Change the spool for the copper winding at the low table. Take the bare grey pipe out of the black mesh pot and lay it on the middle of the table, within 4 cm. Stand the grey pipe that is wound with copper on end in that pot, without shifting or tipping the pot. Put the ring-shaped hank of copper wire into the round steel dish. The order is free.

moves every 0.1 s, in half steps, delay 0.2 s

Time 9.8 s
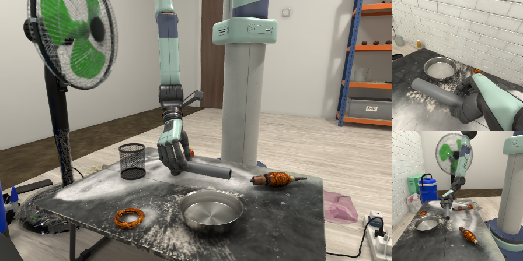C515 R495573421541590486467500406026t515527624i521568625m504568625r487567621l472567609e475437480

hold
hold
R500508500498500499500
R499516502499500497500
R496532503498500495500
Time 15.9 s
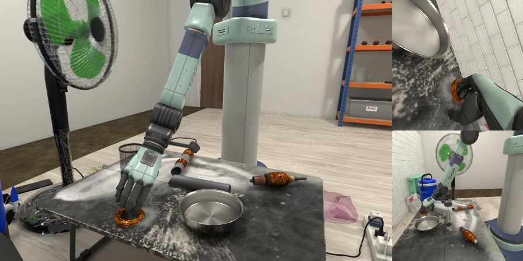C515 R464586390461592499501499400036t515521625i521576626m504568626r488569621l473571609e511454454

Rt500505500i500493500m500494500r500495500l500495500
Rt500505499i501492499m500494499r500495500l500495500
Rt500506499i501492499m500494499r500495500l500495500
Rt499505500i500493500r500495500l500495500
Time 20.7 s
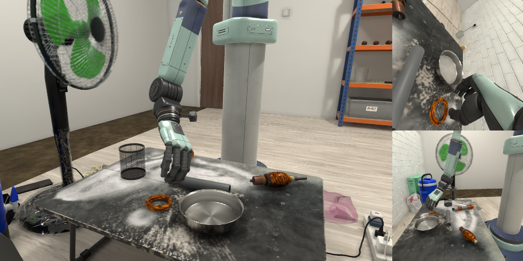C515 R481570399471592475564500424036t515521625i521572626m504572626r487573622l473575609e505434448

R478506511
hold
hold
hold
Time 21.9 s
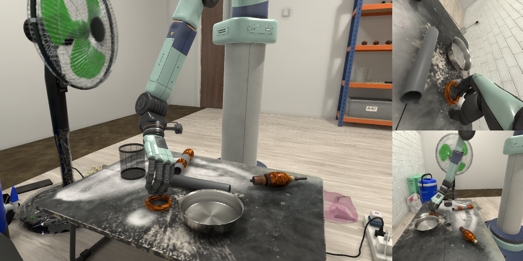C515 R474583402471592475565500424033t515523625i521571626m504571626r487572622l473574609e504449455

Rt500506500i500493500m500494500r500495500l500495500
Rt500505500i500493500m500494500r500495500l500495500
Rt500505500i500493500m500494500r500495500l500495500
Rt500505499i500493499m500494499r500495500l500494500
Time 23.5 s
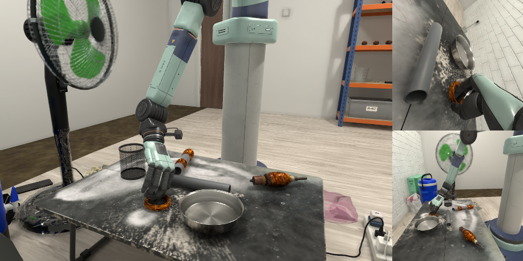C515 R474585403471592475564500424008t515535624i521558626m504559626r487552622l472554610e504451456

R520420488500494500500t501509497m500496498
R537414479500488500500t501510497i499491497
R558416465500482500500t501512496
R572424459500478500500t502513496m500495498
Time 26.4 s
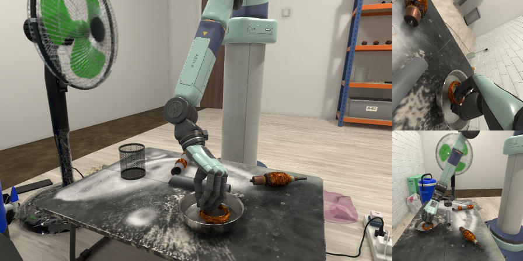C515 R508581384481592466587500450015t515532624i521561626m504562625r487555622l473558609e522449446

Rl500510500
Ri500501500r500503500l501504499
hold
R500498500i500499500l500501500
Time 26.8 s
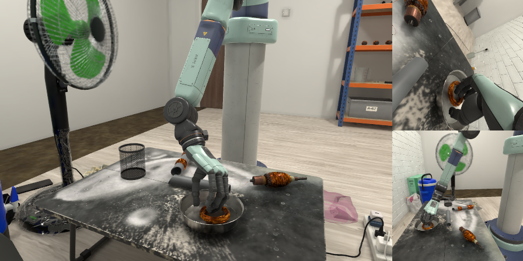C515 R508582384481592466587500450033t515523624i521571625m504570625r487570622l472572609e522449446

R500490500
R500476500t500494500i500506500m500506500r500506500l500506500
R498452504t500486500i500515500m500515500r500512500l500515500
R496434512504498497500r500512500e490420472
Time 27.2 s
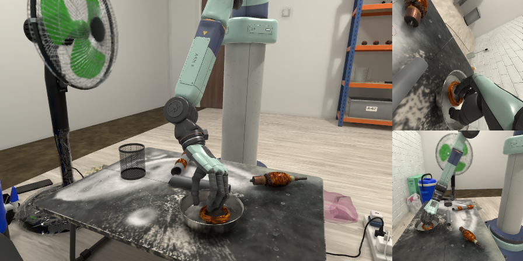C515 R508580384481592466587500450035t515522624i521572625m504572625r487572622l473575609e522447445

R488428535509496496500t500491500r500509500
R480434558517492493500
R471450587525488491500
R465466606532486488500
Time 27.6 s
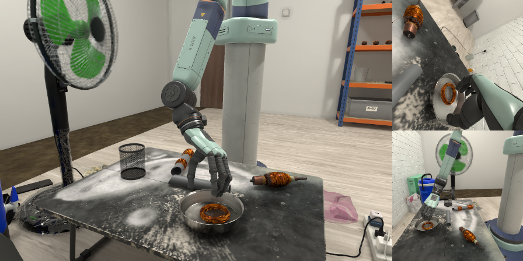C515 R506569389483594470588501452061t515509624i521585625m504585625r487585622l473588609e520433440

R459480621534484487500
R457488625537484486500
R456494627537484486500
R456498627537484486500
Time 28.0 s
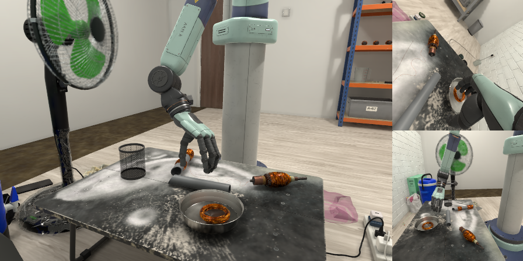C515 R500564409492599487592502461062t515508624i521585625m504585625r487586622l473588609e518428440

R458506627537484486500
R460510624537482486500
R461516618534484487500
R465516606532486488500
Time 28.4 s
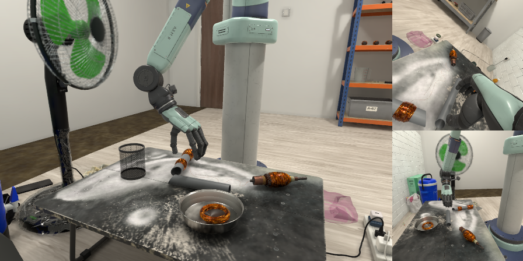C515 R493564431501600508596502471062t515508624i521585625m504585625r487586622l473588609e515432443

R474516581524490490500
R482512554517492493500
R491508529
hold
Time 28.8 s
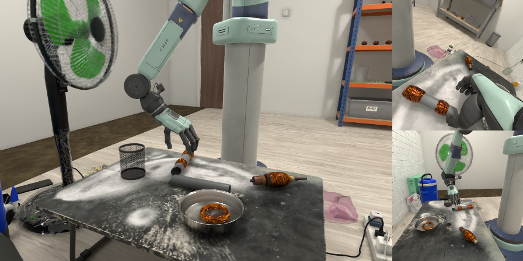C515 R488567448506597523597500478062t515508624i521585625m504585625r487586622l473588609e511440447

hold
hold
R500512500t500501500i500499500r500497500l500497500
R501526503t500507500i500497500m500498500
R501548507t500503500m500497500
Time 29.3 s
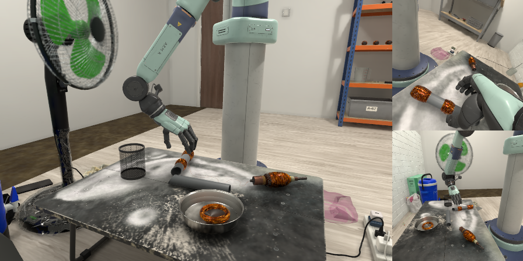C515 R488567449506597525598500479062t515508624i521585625m504585625r487585622l473588609e511442448

R501564510t500507500i500496500l500499500
R501568512t500499500i500499500
R501562510t500505500i500494500m500494500r500494500l500495500e483552539
R502544505t500511500i500488500m500488500r500488500l500489500e478530531
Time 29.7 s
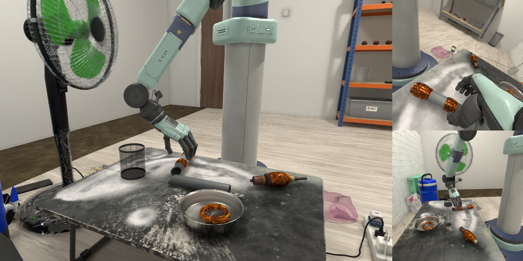C515 R488576450506597525598500479053t515514624i521581625m504582625r487583622l473585609e510451453

R501528503i500488500m500488500r500488500l500489500e476512523
Rt500510500i500488500m500488500r500487500l500489500e484502512
Rt500504499i500497499m500498499r500495500l500494500
Rt501518496i499490498m500494498r500496500l500495500
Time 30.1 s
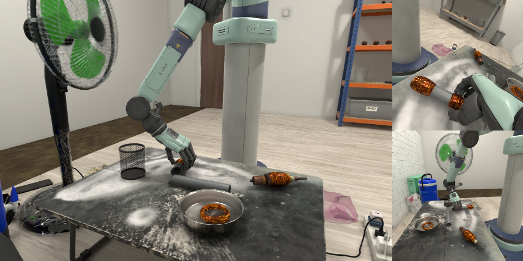C515 R488583451506597525598500478037t515521625i521572626m504572626r487571622l473574609e506455457

Rt502531491i499484496m500491497r500495499l500497500
Rt502534489i499482495m500489497
Rr501495498
Rt502533489r501495498l500499500
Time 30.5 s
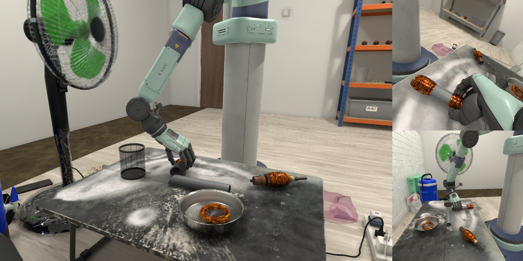C515 R488583451506597525598500479034t516521625i521570626m504571625r487566622l473567609e506455457

Ri499482495
Rm500489497r500496499l500498500
hold
hold
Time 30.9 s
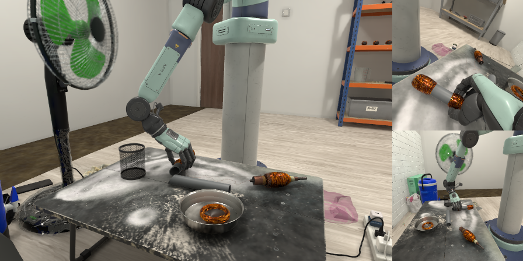C515 R488583451506597525598500479034t516522625i521570625m504571625r487566622l473566609e506455457

R499496502
R499484502
R500462500
R501436498t502534489i500481495r501496499
R501416498
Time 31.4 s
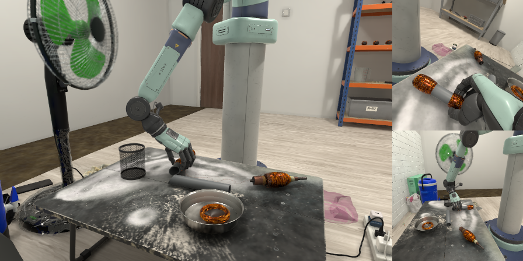C515 R488582452506597525598500479034t516522625i521571626m503571626r487565622l473565609e506452456

R500406500
R500418500t501534488i499480494m501488496l500499500
R500440500
R500468500
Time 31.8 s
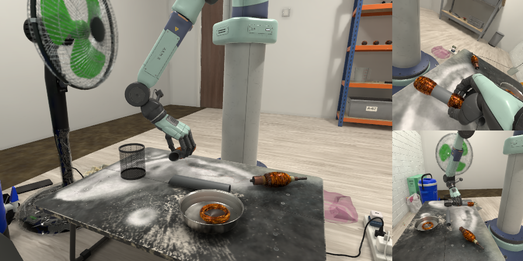C515 R488568451505597525598500479033t517522625i521571626m503571626r488565622l473565609e508437448

R500486500
hold
hold
hold
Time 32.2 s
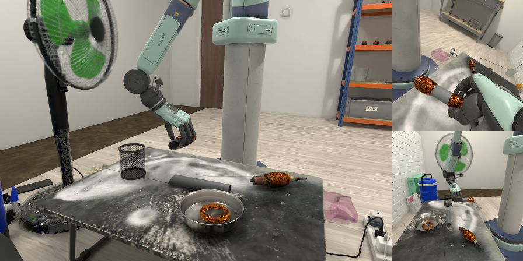C515 R488562451506597525598500479033t517522625i521570626m503571626r488565622l473564610e508433446

R496488500497500501500
R491476500491500504500e488464496
R483454498482500508500
R476436498472500510500
R468422496464500512500
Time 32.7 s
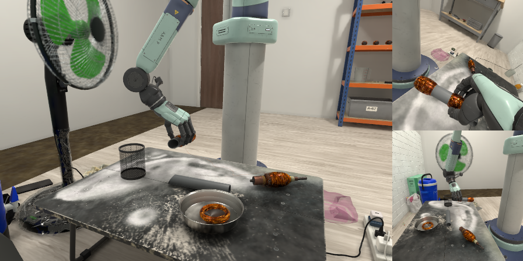C515 R487560451504598522598500479033t517522625i521570626m503571626r488565622l473564610e507428446

R462418498461502513500
R461422497458502514500
R461426497457502516500
R461434497456500515500
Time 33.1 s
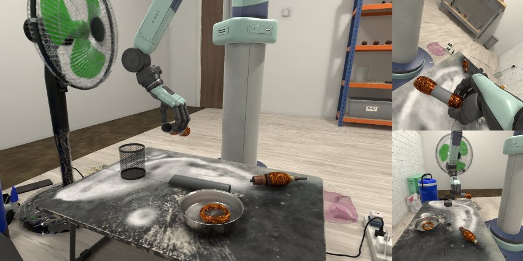C515 R481547450497600500597503478033t517522625i521570626m503571626r488565622l473564610e501410447

R461440497456500515500
R461448497456500515500
R459454496457502516500
R459462496457502516500
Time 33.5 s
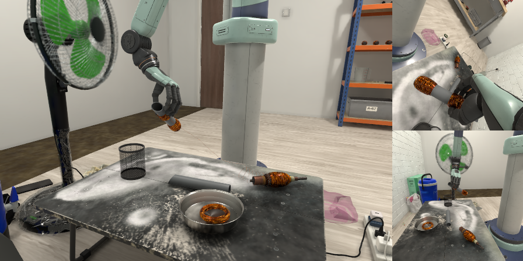C515 R474535448488596474597506476033t517522625i521571626m503571626r488565622l473564610e493398455

R461468497457502516500
R461474497456500515500
R461482497456500515500
R460490494456502515500
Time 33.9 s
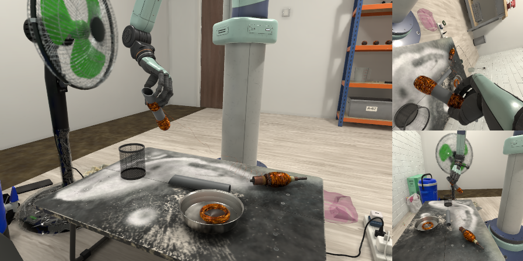C515 R467528446479584450596508473033t517522625i521571626m503571626r488565622l473564610e484394464

R460496494456502515500
R460502494455502516500
R460508494456502517500
R462514495458502514500
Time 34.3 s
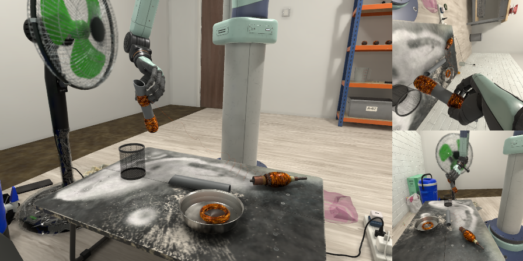C515 R459526445472566430595509470033t517522625i521571626m503571626r488565622l473564610e475399474

R466518495463500514500
R474516497472500510500
R481512497480500507500
R490506497
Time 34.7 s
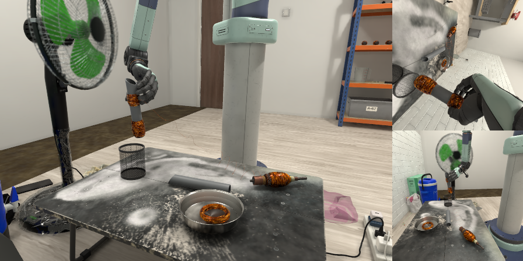C515 R453528443466544417594509467033t517522625i521571626m503571626r488565622l473564610e469409483

R496504500495500502500
hold
hold
hold
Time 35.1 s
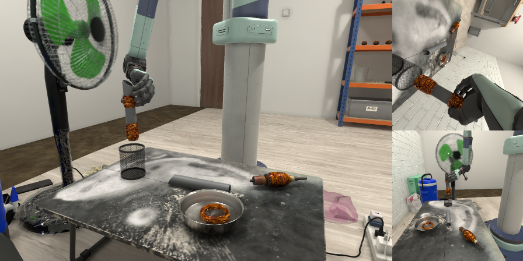C515 R451529443465538414594509466033t518522625i521571626m503571626r488565622l473564610e468412485

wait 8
R500508500499500502500
R500520500495500504500
R500544500495500504500
R499564502494500506500
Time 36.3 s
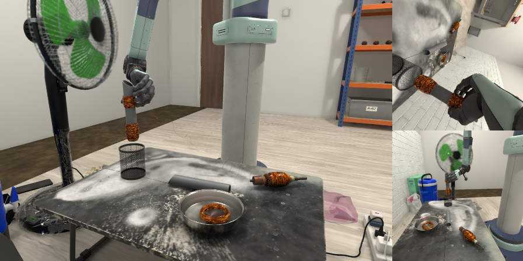C515 R451530443465537414594510466033t518522625i521571626m503571626r488565622l473564610e468414486

R501582503
R501588503
R500588500
R500584500
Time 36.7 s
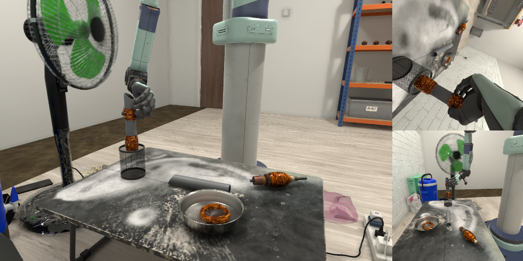C515 R451542443464534413593511466033t518522625i521571626m503571626r488565622l473564610e468427488

R500570500
R500554500500500500500t501533489
R500534500t499522494i499489497m501495498r500503500l499506501
R500520500t498499500i500506500m501509500r500514501l499515501
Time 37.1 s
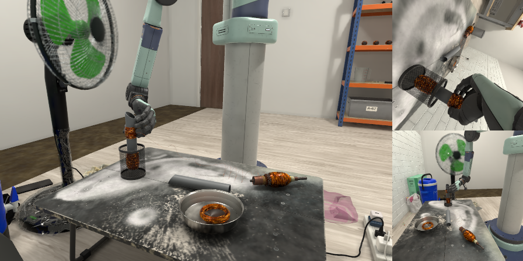C515 R451555443464533413593511466033t518522625i521571626m503571626r488565622l473564610e471441491

Rt497483500i500518500m501516500r500520501l498523500
Rt498479500i500519500l499520498
Ri500514499m500512499r500512499l501512497
R502500501t500493499i500504499m500506499r500507499
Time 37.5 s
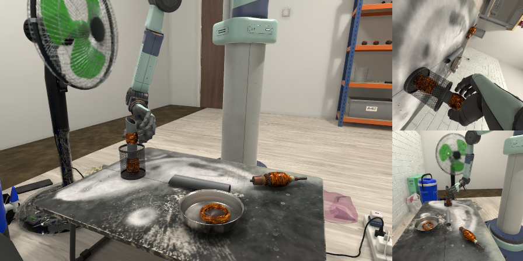C515 R451558443465533413593511466061t515510625i521586626m504585626r488583623l471588610e472444491

Rr500505499l501503499
hold
hold
hold
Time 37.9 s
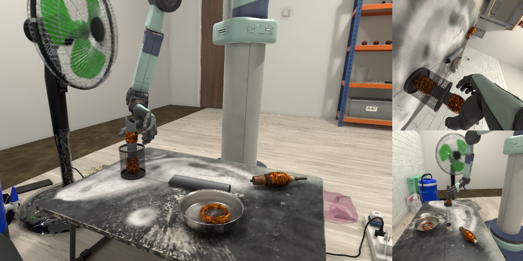C515 R451558443464533413593511466073t515503624i521590625m504591625r487591622l473591609e472444491

hold
hold
Re496498507
R502498508t500491500i500508500m500509500r500509500l499507497
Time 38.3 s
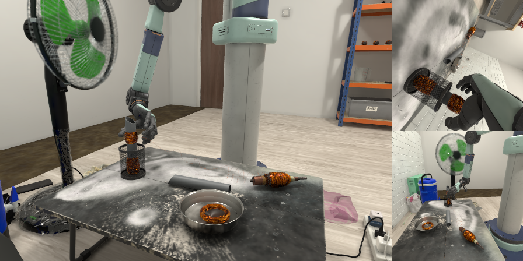C515 R451558443464533413593511466073t515503624i521590625m504591625r487591622l473592608e472444491

R505494516
R512488532i500507500
R517480544m500502500l500502499
R522468553
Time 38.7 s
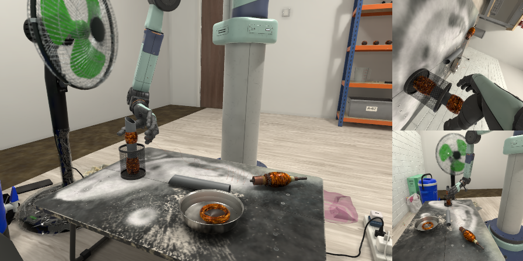C515 R452557445464533413593511466089t515494624i521599625m504599625r487599622l472599605e471442493

R522456555
R522444553
R519436549
R516442538
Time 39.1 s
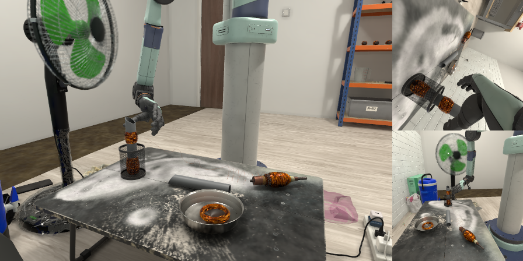C515 R455550455464534413593511466091t515494624i521600625m504599625r487600622l472599605e468434494

R511458526
R507478513
R502490505
hold
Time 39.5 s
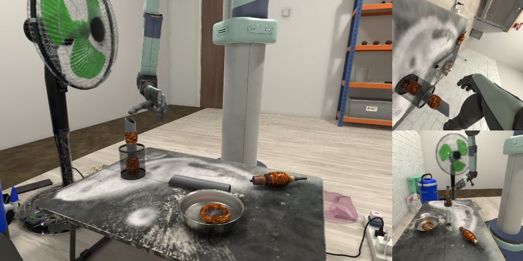C515 R458542460464534413593511466091t515494624i521600625m504599625r487600622l472599605e466426494

hold
hold
hold
hold
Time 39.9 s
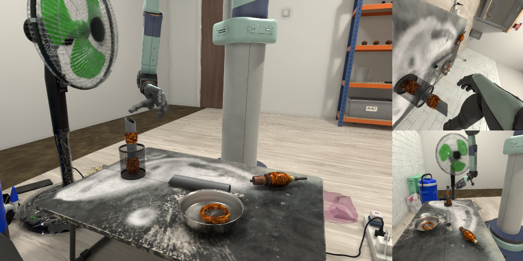C515 R458542460464533413593511466091t515494624i521600625m504599625r487600622l472599605e466426494

hold
hold
hold
hold
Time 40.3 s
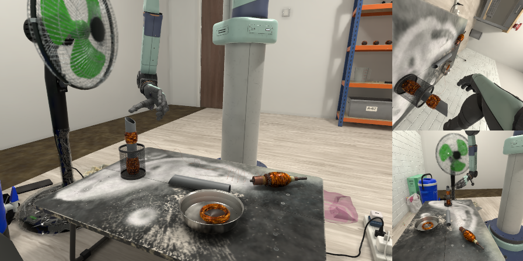C515 R458542460464533413593511466091t515494624i521600625m504599625r487600622l472599605e466426494

hold
hold
hold
hold
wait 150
done
